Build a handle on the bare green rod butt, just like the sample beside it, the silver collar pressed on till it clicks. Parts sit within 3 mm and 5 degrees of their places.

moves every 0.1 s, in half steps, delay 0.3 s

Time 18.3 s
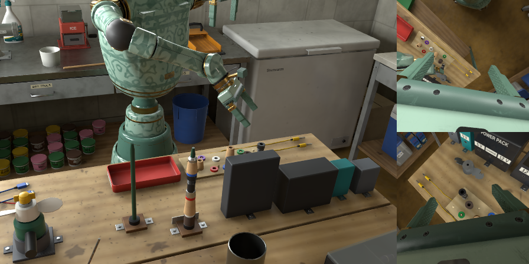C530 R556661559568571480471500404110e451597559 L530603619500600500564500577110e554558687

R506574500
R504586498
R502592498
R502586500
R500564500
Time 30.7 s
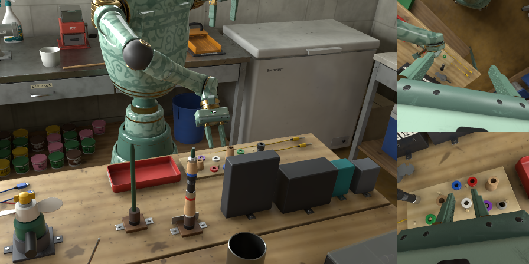C530 R530691556522570432405499469033e463616565 L530603619500600500564500577110e554558687

hold
hold
R498508500
R498516500
R500518502
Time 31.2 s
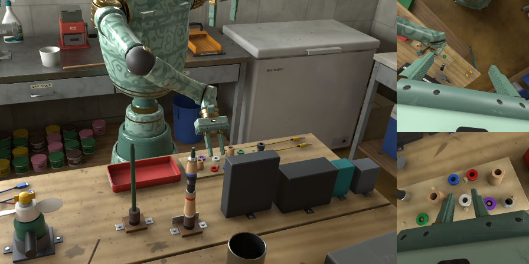C530 R530698556522570432405499469033e464620567 L530603619500600500564500577110e554558687

R500514502
hold
hold
hold
R500498500500500500467
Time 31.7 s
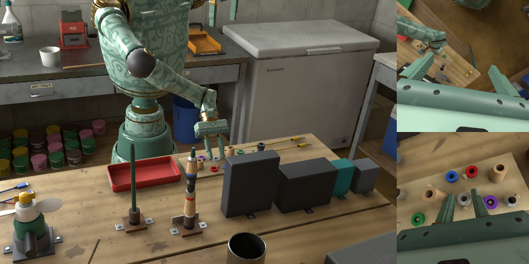C530 R530702556522570432405499469033e464622568 L530603619500600500564500577110e554558687

hold
hold
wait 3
R500486500
R498470500
R493444491502502500500e489460483
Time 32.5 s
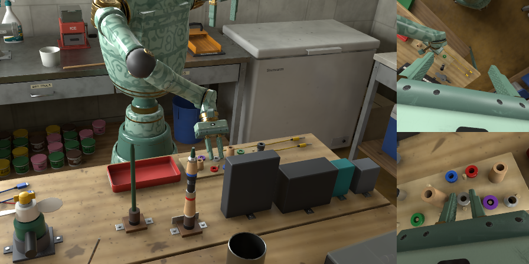C530 R530702556522570432405499469025e464622568 L530603619500600500564500577110e554558687

R485424481500504500500e479446477
R469420460500510500500
R456426443500516500500
R448432431500520500500
R446436430500520502500
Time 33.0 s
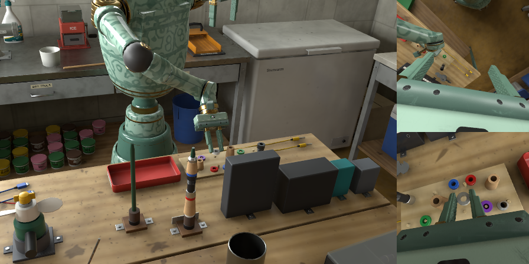C530 R529691554521570432405500470025e461615564 L530603619500600500564500577110e554558687

R446436430500520502500
R447436428500518500500
R445436428498518500500
R444436430498518500500
R446434430500520500500e456464495
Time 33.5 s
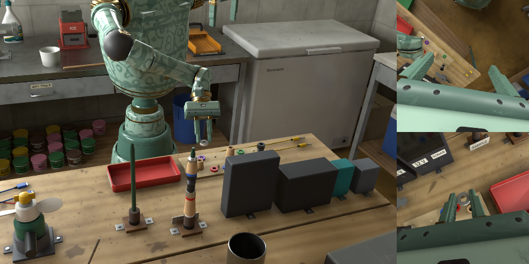C530 R516674538510570430401499485025e447604558 L530603619500600500564500577110e554558687

R446436430500520500500
R446436430500520500500
R444438430500518500500
R447438428498518500500
R443442426498520502500
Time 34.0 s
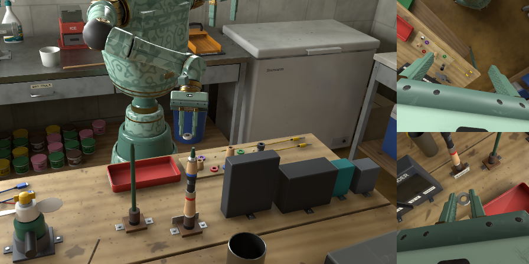C530 R502657519498570429400499502025e434596556 L530603619500600500564500577110e554558687

R441446424500520502500
R441450424500520500500
R441460422498520500500
R439466420498520500500
R439476422498518500500
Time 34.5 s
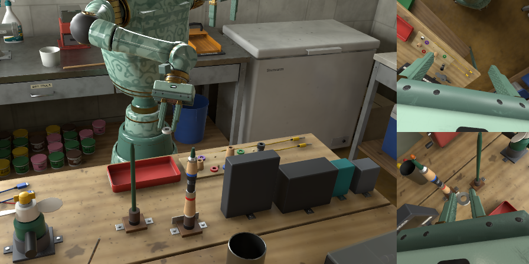C530 R488642499485570430402499520025e426592555 L530603619500600500564500577110e554558687

R445486428498516500500e510498501
R457494445498512500500
R474498464498508500500
R489500485
R496500498
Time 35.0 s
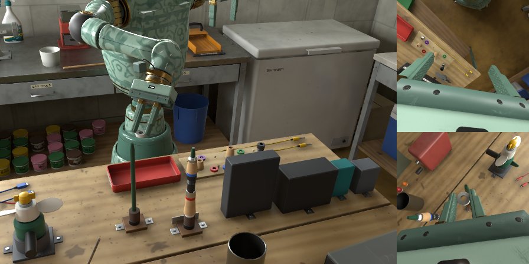C530 R472634479473570434407499536025e426592556 L530603619500600500564500577110e554558687

hold
hold
hold
hold
R500512502
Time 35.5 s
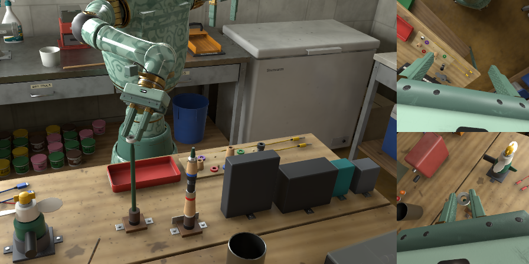C530 R469634474471570434408499540025e427592555 L530603619500600500564500577110e554558687

R500526502
R500544500
R500558500
R500580502
R500596502
R500606500
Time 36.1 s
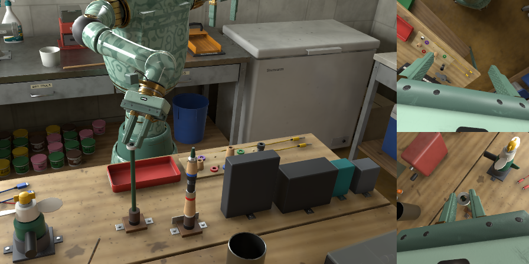C530 R469641474471570434408499540025e428594555 L530603619500600500564500577110e554558687

R498610500e524540502
R500608502
R500608502
R500600502
R500586502500500500500
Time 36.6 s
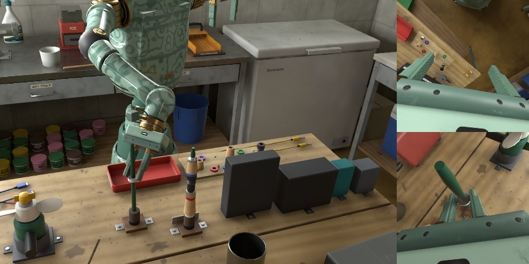C530 R469668474471570434408499539026e432604555 L530603619500600500564500577110e554558687

R500560502
R500536502500500500514
R498516502
hold
hold
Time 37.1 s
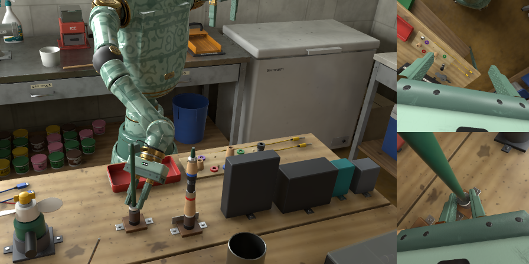C530 R469690474471570435408499539025e440618558 L530603619500600500564500577110e554558687

R500498500
hold
hold
hold
R505492514
R514486531
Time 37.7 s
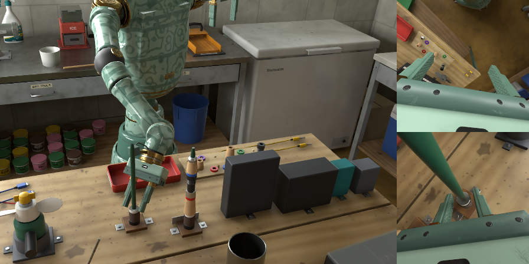C530 R469691474471570435408499539039e441619558 L530603619500600500564500577110e554558687

R526474556
R537466577500498500500e475460488
R553466586500494500500e486460493
R566474588500490500500
R575482587502488500500
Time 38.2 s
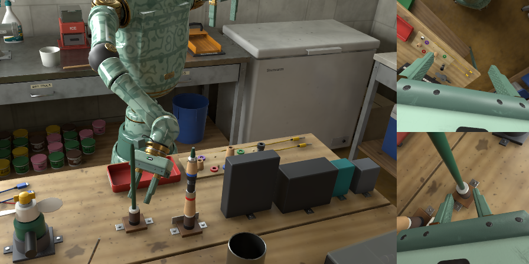C530 R473687482472570434408499539039e437615557 L530603619500600500564500577110e554558687

R581486585502488500500
R581490583500486500500
R583492586500486500500
R583494586500486500500e555494512
R581496585500486500503e561494516
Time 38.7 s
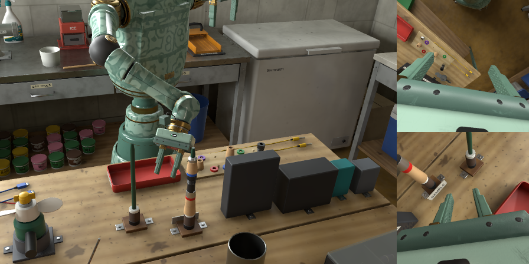C530 R491682504478570432405500530039e438609556 L530603619500600500564500577110e554558687

R581500583500484502500
R579502583502484502500
R579504583502486500500
R581502583500486498500
R581504585500484500500
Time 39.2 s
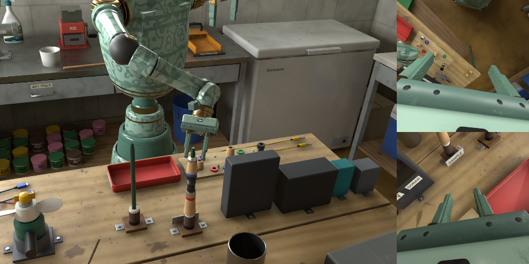C530 R512681527488569429401499516042e452608560 L530603619500600500564500577110e554558687

R579506583500486500500
R577512581500486500500e567512548
R569516573500486500500
R549520551500490500500
R528524530
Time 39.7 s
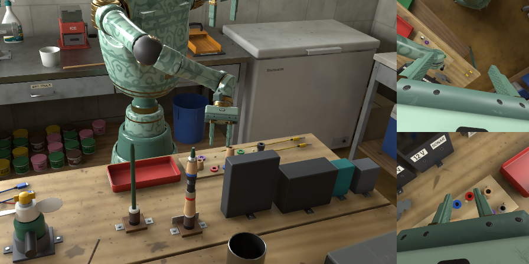C530 R533683548497570428400499504042e469612569 L530603619500600500564500577110e554558687

R509516511500498498500
hold
hold
hold
R500510498
